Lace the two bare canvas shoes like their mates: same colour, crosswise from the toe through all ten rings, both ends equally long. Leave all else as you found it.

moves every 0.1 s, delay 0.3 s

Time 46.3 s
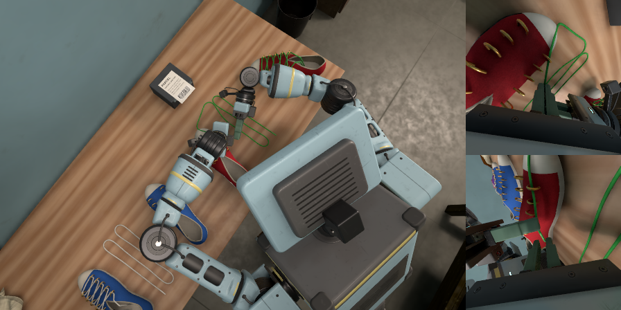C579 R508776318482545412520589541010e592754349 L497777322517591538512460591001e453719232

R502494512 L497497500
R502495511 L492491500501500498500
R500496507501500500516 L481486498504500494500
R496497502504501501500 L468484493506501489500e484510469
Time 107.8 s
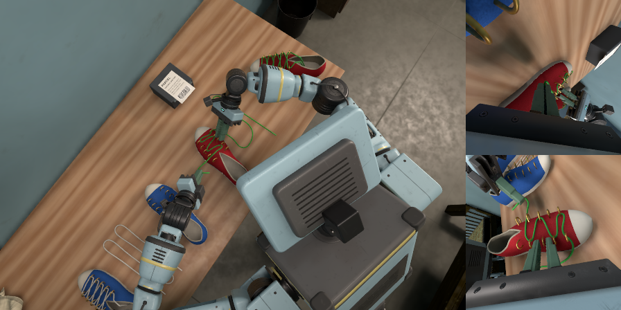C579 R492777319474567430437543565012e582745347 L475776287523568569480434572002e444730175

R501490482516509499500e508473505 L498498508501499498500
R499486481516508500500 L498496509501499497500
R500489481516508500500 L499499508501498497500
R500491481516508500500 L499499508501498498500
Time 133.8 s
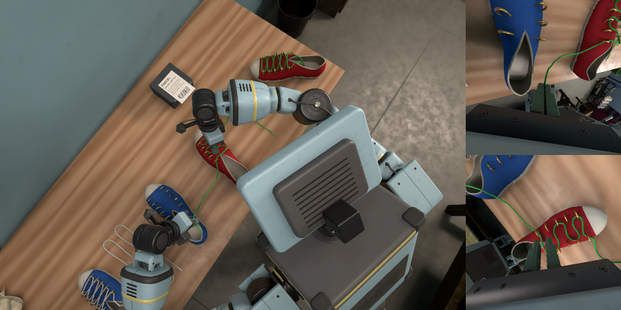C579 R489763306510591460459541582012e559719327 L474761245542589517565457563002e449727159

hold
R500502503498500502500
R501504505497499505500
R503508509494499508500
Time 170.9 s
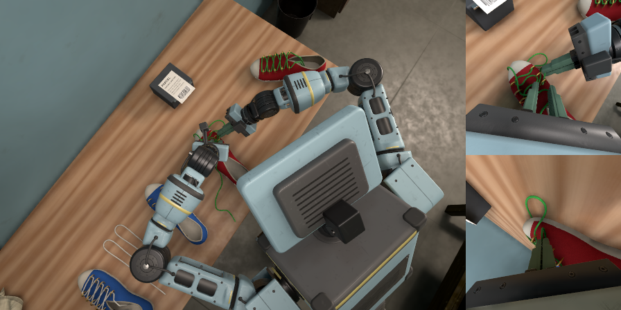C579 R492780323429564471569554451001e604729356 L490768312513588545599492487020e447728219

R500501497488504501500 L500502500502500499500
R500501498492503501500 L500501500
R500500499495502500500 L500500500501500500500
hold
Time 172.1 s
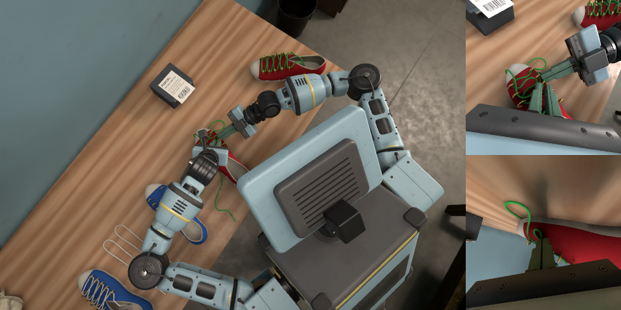C579 R492781320424552460561534429001e608740356 L490770313516580558599491486007e445732214

L501504502509501498500
L501504502505500499500
L501504503502500500500
L501504504
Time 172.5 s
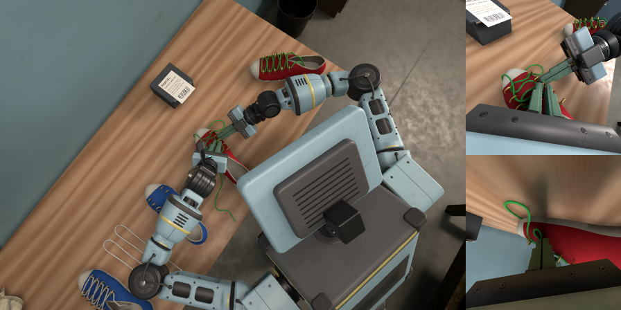C579 R492781320424552460561534429001e608740356 L491773313520566573598490482007e444740205

L501503503
hold
hold
L500500500500500500493
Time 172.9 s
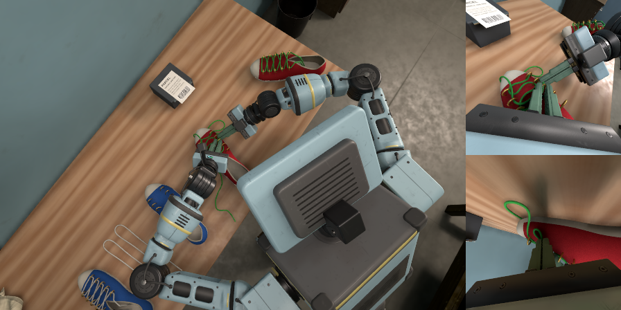C579 R492781320424552460561534429001e608740356 L491775315520563575598491481007e444742205

hold
hold
hold
hold
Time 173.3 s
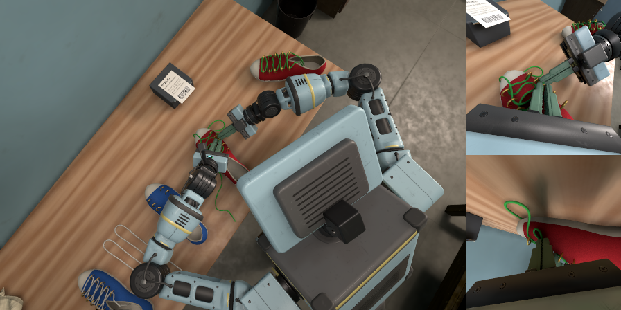C579 R492781320424552460561534429001e608740356 L491775315520563575598491481003e444742205

hold
R500500500500500500510
R500500500500500500507
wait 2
R502499501 L500499500499500500500
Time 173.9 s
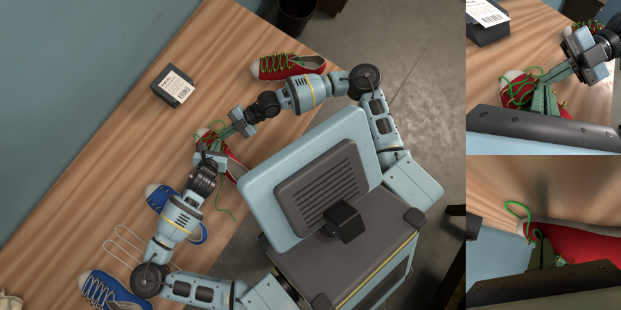C579 R492781320424552460561534429010e608740356 L491775315520563575598491481003e444742205

R505498502 L500498499497500500500
R507495503 L500497497493500500500
R509491503 L499495495489501500500
R507486500500499499512 L499494495487501500500
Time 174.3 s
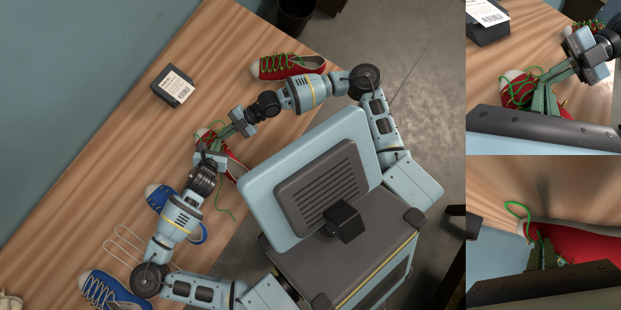C579 R493781321424552460561534429006e608740356 L491774315520564574598490481003e444742205

R501481494499499497500 L499494495487501501500
R496477488498499496500e492481500 L497491493490501501500
R494478485498498495500e488480499 L496486490493502501500e499485499
R494482485498498496500e486484498 L494483489496503501500e499485495
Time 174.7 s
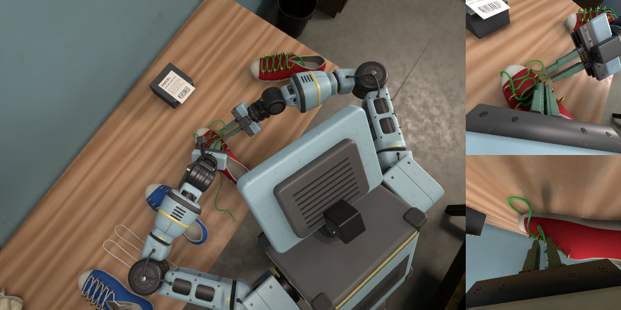C579 R496776321425553460562533429018e611738357 L491772313521576562598488482003e444737209

R493489486499498497500 L493481490497504501500
R493496490499499497500 L493483492497504500500
R494500494 L495488495498503500500
R496502497500500500500 L497494497
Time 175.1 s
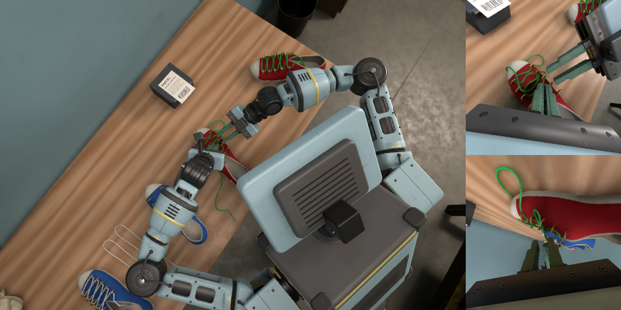C579 R494767315429556457565527429018e607730356 L489766308522582554597488480003e444730210

hold
hold
L500500501499500500500
hold
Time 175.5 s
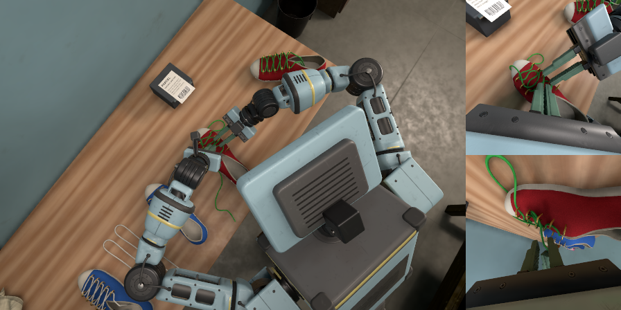C579 R491767313431557456566526430018e603728355 L487762306523583551596487477003e444728208

L500500500
R500500500500500500496
R498502499
R495504498499500500500
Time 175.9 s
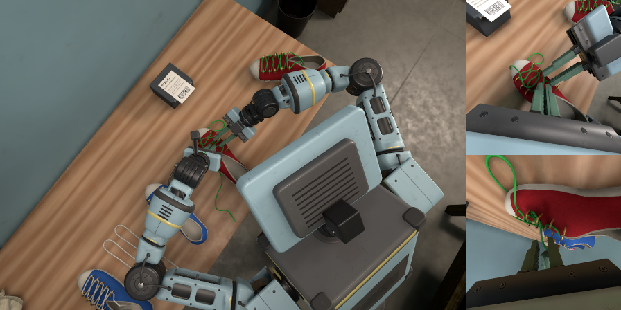C579 R491767313431557456566526430018e603728355 L487762307523583550596487477003e444728209

R494505497
R494504497499499501500
R496502498
hold
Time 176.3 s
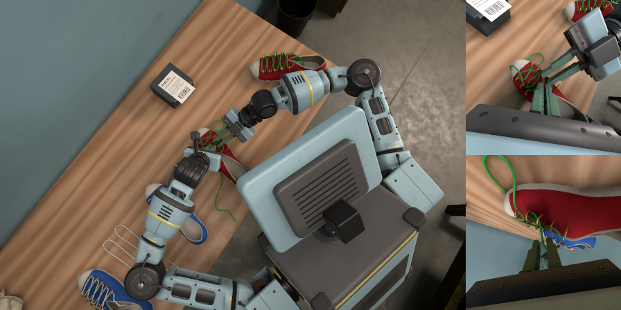C579 R490769312431557455566525429014e602729355 L487762306523583550596487477003e444728208

hold
R500500500500500500486
hold
hold
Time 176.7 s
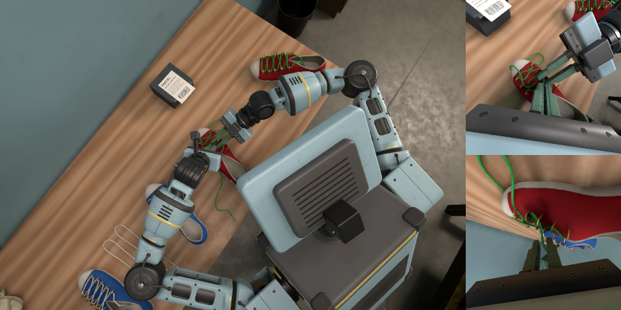C579 R489769311431556454567525430014e600731355 L487762306523583550596487477003e444728208

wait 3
L500500500500500500510
L500500500500500500507
hold
hold
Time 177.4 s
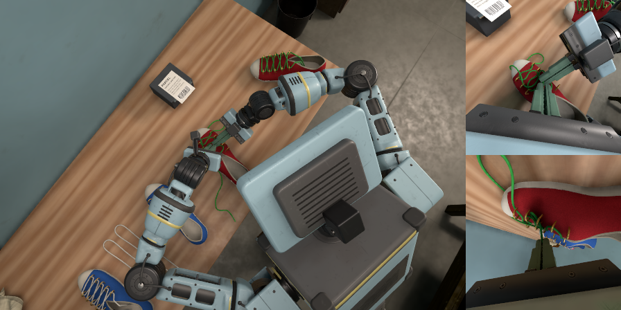C579 R489769311431556454567525430001e600731355 L487762306523583550596487477003e444728208

L499499499
L499497498
L499494497
L498491495
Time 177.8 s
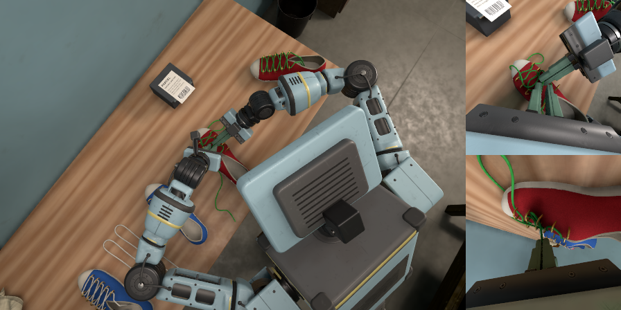C579 R489769311431556454567525430001e600731355 L487762306523583550596487477009e444728208

R500500500501499500500 L497491493500500499500
R499500499503497500500 L496495493498500497500
R498500499505493500500 L495499493497501494517
R496501500507489500500 L495503494496501493500
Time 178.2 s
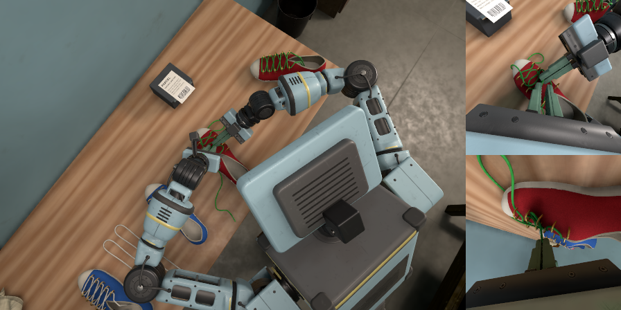C579 R489769311431556454567525430001e600731355 L486760305523583550596487477009e444727207

R495501500509487500500 L496506495495500492500
R495501499510486500500 L497507495495500492500
R495501499511485501500 L497507495495501492500
R494500499511485501500 L496507495495501492500
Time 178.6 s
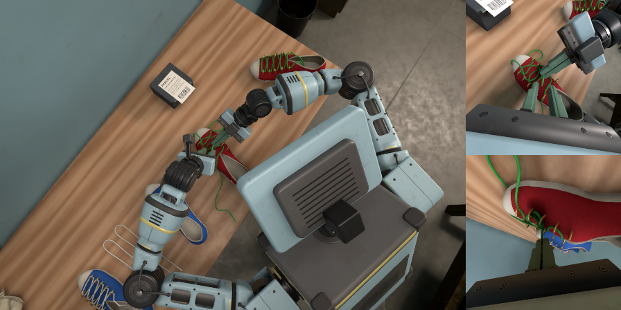C579 R488769311436559452574530439001e597733354 L484758302530583547595479477026e443728204

R494500499511485500500 L496507495496500491500
R495500499510485500500 L496507494496500491500e500504498
R495501499510485500500 L496506494495501492500
R495501499511485500500 L496506495495500492500
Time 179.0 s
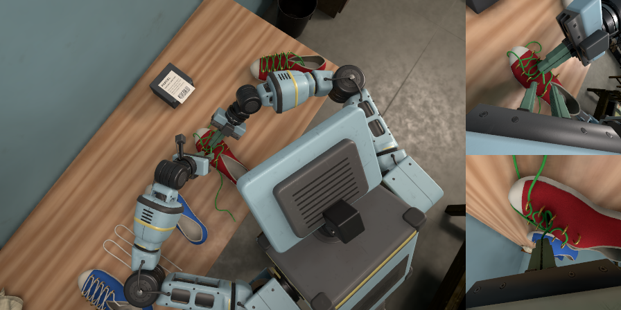C579 R486770311445566448583538460001e590733351 L483761300539582541592467478026e443731204

R495501499511485500500 L497507495495500492500
R495500499511485501500 L496507495495501492500
R495500499511485501500 L497507495496501491500
R494501500510485500500e480490486 L497506495496500492500
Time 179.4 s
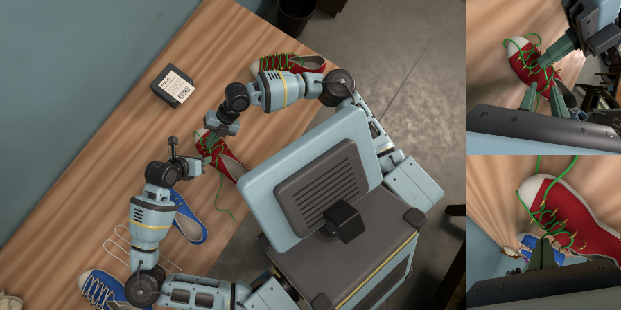C579 R483770311458574448590542487001e581731347 L481764298550579534586454480026e443734203

R494501499510485500500 L496506495495500492500
R495500499511485500500 L497506495495501493500
R495501500511485500500 L498506496497501494500
R495501500510485501500 L500507498497500495500
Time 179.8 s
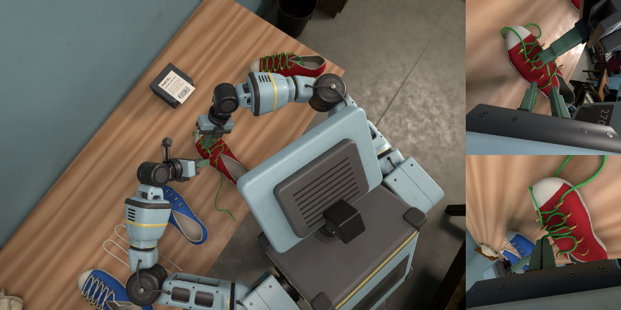C579 R481770311470583453589542519001e573728342 L480767295562574528579441484026e443737203

R495501499510486501500 L502507499498500496500
R496501499509489500500 L505507501499500498500
R497504499506492500500 L505506501
R499508500503496500500 L504504501
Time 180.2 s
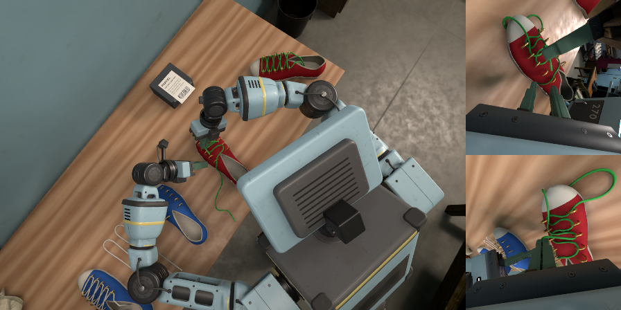C579 R478770311480590461581538546001e565725335 L479769293569569523572432487026e443740203

R500509501 L502502501
R500505500
L501500500
hold
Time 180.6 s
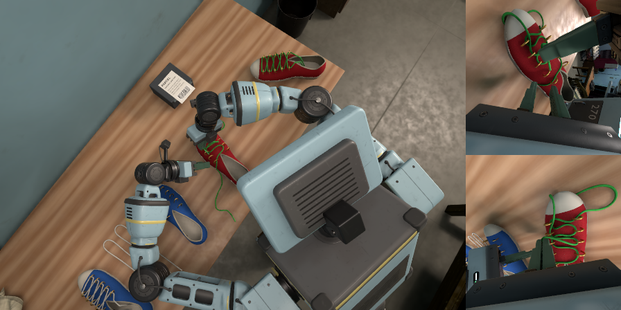C579 R477772311485593467574533559001e562725331 L480772294570568523571431487026e444741204

L500500500
L500500500500500500494
R501501500499501499500
R502502499497503497500 L500501500
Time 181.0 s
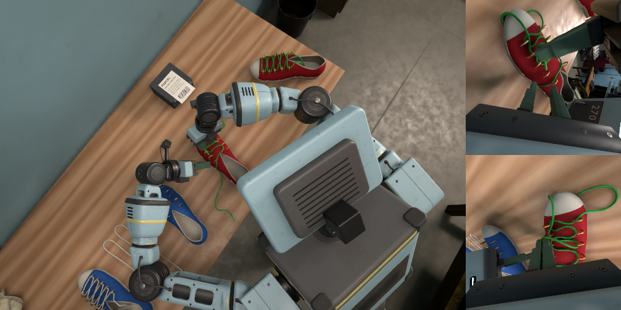C579 R477773310485593467574532559001e562725331 L481772294570568523571431487026e444741204

R502502498495505496500 L501501501
R502503497495506495500
R504503496496504496500 L501501500
R505503495498502499500 L501501500
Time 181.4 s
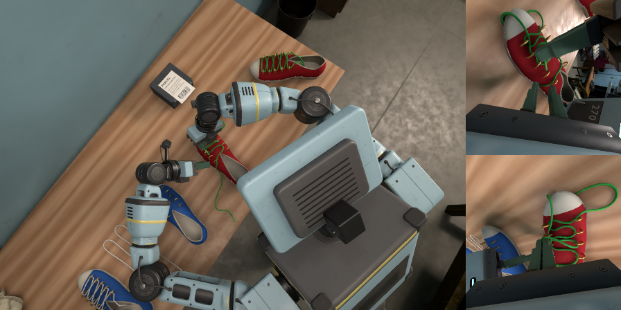C579 R477773310486593466576532556001e561726331 L481772294570568523571431487020e444741204

R504502496499503503500 L501501500
R503501497500505507500e518497517 L502502501
R503500498501507510500 L502502501500500501500
R503499498501508513500 L502501501
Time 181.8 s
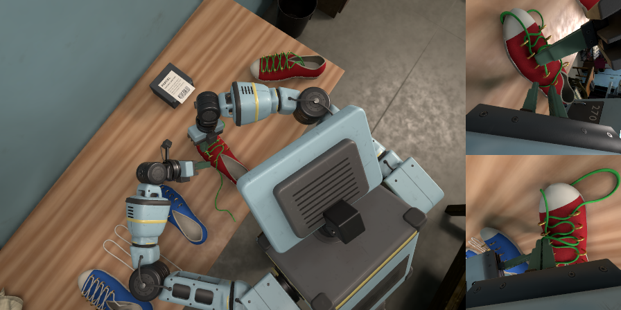C579 R479775309488592462581531550001e562727332 L481773294570568523571431487020e444742204

R502499498500508515500
R503499498500509515500 L501501500
R503499498500509515500
R502499497500509514500 L501501500
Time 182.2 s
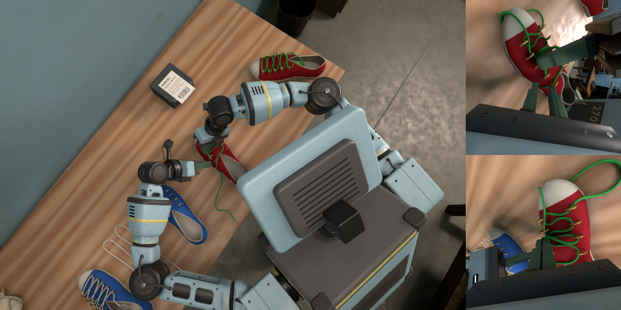C579 R480775307471589464580543542001e571727340 L482773294569568523572431487020e444742205

R502499497500507512500
R502499498500506510500
R501499499500504507500 L500501500
R501500499500502504500
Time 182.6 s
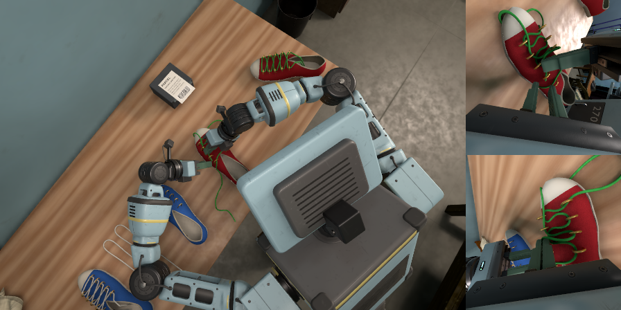C579 R482775306447580470573560532001e582727347 L482774294569568523572431487020e444742204

R500500500499501502500
R500500500e500498500
R500500500500500500500 Le499495500
hold
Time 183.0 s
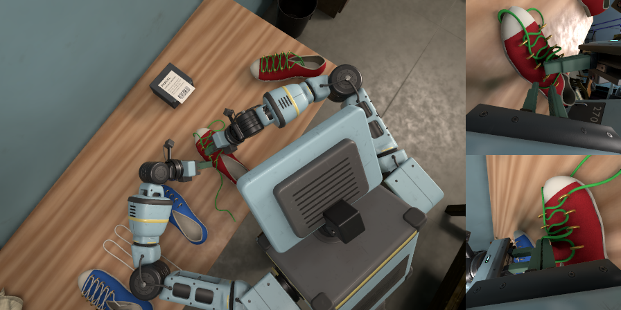C579 R482775305437573474568568527001e586727350 L483774294569568523572431487020e444742205

hold
hold
hold
L502502501501501501489
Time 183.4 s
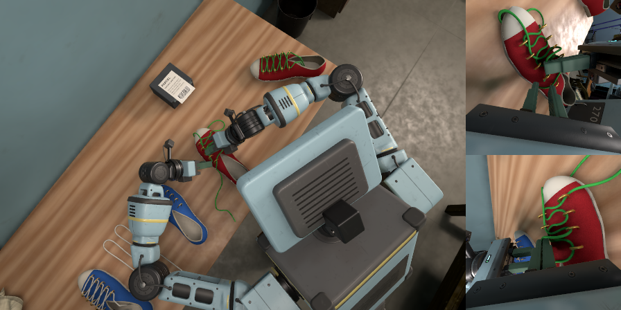C579 R482775305436572474567569527001e587727350 L483774294569568523572431487020e444741204

L503504502503502501500
L503505503505502501500
L503505503506502501500
L504505502504502501500
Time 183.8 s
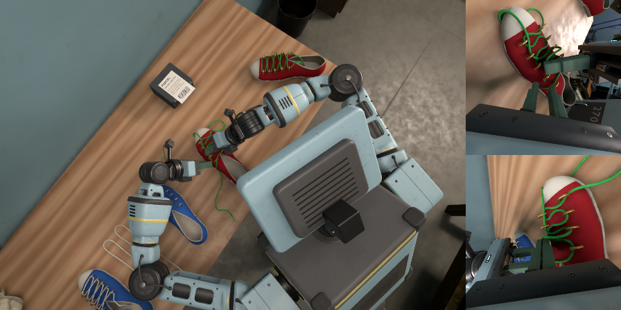C579 R482775305436573474567569527001e587727350 L483774295569568523572432487018e444741205

L504505501
L504504502
L503504501
L502502500
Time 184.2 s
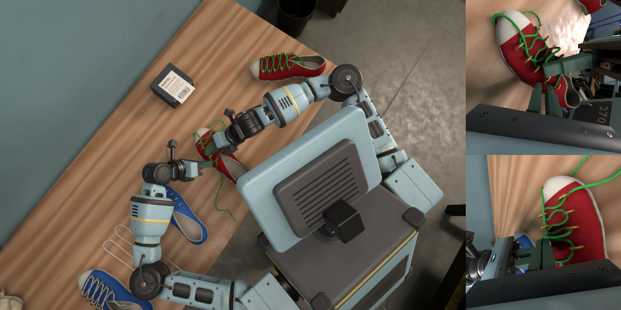C579 R482775305436573474567569527001e587727350 L484776296569568525572434480009e444743204

hold
hold
L500500501501500500491
hold
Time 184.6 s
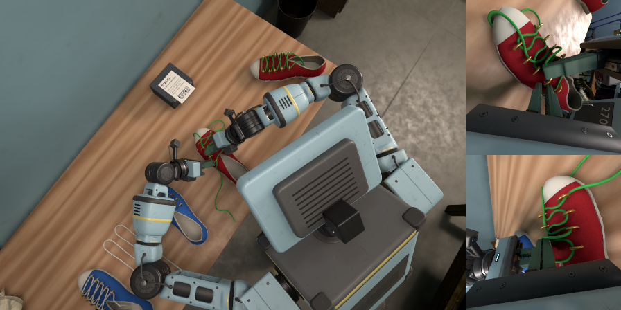C579 R482775305436573474567569527001e587727350 L486778296569568525572434479009e444744205

L500500500500500500500
hold
hold
hold
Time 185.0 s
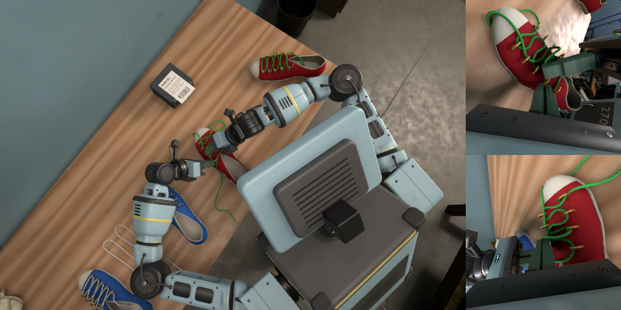C579 R482775305436573474567569527001e587727350 L486778296569568526572434479003e444744205

R500500500500500500510
R500500500500500500507
hold
hold
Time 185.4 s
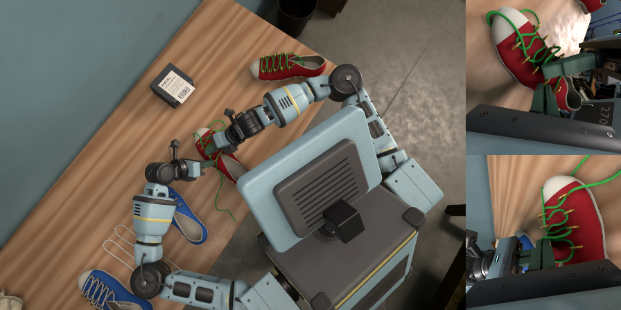C579 R482775306436573474567569527003e587727350 L486778296569567526572434479003e444744205

R500500500
hold
hold
hold
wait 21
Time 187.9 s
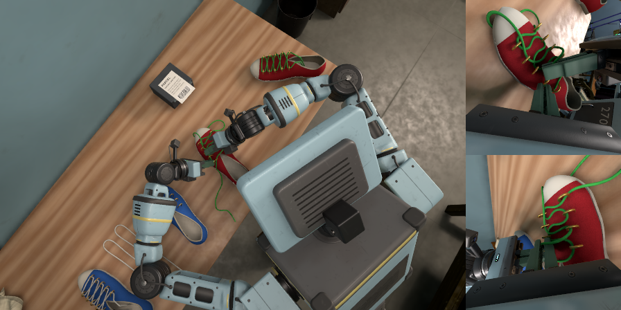C579 R482775305436573474567569527006e587727350 L486778296569568526572434479003e444744205

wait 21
R502497501
R507493503
R512490507499497497500
R515490511498493493500
R518491512497490491521
R520491512496489489500
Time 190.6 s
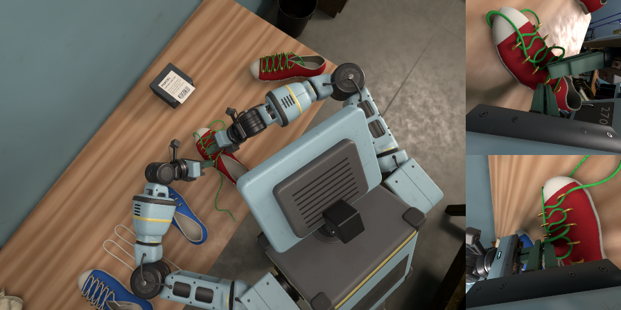C579 R484773306437573473568568527006e588726350 L486778296569567526572434479003e444744205

R519496512495488489500e503501501
R517504510496489490500e500504500
R512511507497492492500e496508499
R506515502498495495500e496508499
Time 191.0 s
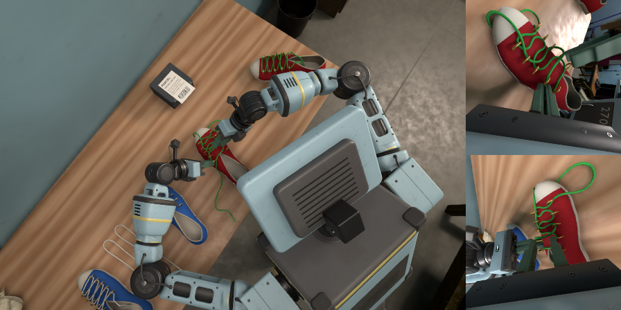C579 R493769311453579461572560534027e592726352 L486778296569568526572434479003e444744205

R501514498499497497500
R498511496
R497507496
hold
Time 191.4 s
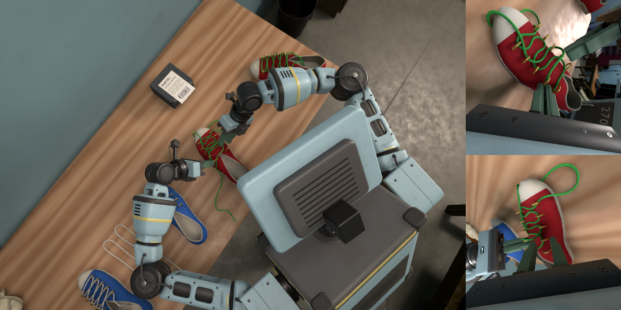C579 R497772314465581453574554539027e591729352 L486778296569568526572434479003e444744205

hold
R500500501500500500473
hold
R500500500
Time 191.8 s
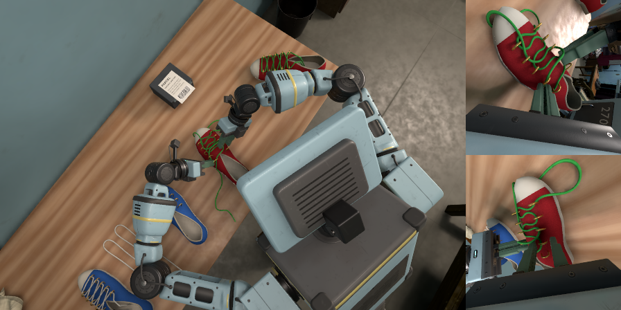C579 R496776312467582453574553540027e589731351 L486778296569568526572434479003e444744205

hold
hold
L499501498498501500500
L499501497496503499500
